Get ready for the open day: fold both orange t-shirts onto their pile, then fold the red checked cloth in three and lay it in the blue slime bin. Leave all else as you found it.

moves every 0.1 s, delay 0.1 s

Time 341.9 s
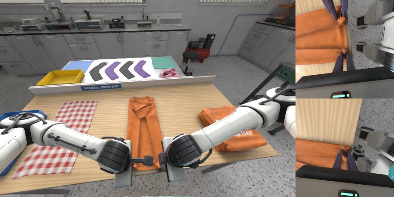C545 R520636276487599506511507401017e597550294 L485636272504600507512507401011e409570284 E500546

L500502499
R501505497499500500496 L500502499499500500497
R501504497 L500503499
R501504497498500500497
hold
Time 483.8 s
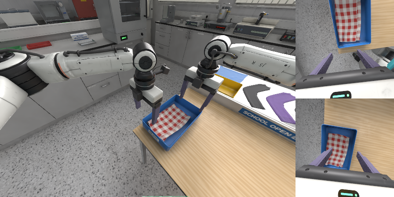C545 R558594332500600501567501426102e614534285 L499595316500600501567500426102e427532299 E500546

R508488463e519492480 L481489489499500500500
R508488464 L481489490
R508489465 L481489490
R508490467 L483490491
R507491470499501500500 L485491492
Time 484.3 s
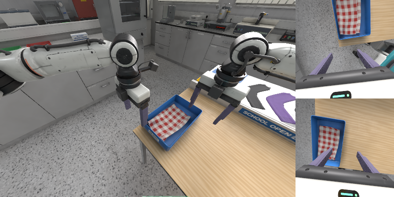C545 R562588312500600501567501426102e625532274 L489588310501600500567500426102e416529296 E500546

R506492473 L486492492
R505493477 L487493493
R504494481 L490494495
R502497490 L494496497
R501499497
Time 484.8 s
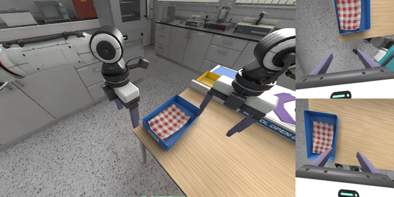C545 R566584299500600501567501425102e631531265 L482584307500600500567500426102e409527293 E500546

R500500500
hold
hold
hold
hold
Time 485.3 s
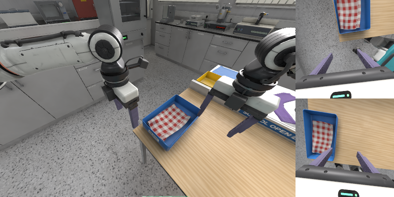C545 R565584299500600500567500425102e631531265 L482584306500600500567500426102e409527292 E500546

hold
hold
hold
hold
hold
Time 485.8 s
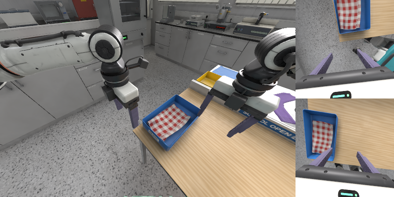C545 R565584299500600500567500425102e631531265 L482584306500600500567500426102e409527292 E500546

done
